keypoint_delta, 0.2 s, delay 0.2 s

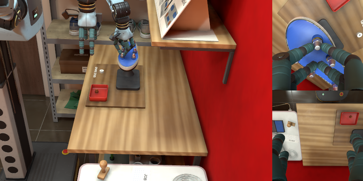R -159 522 1060, 0 100 0, -2 0 100, 112, tips 19 -66 131, 19 66 131, -19 66 131, -19 -66 131. L -25 695 1349, 9 99 11, -78 0 62, 10, tips 19 13 130, 19 -14 130, -19 -7 128, -19 7 128. Base. Camera 940, 3 57 82, 100 -5 0

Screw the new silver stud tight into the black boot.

R499500500501500501501500501 L500494500450501475487501537t500507500i500493500m500489503r500511503 B500500500
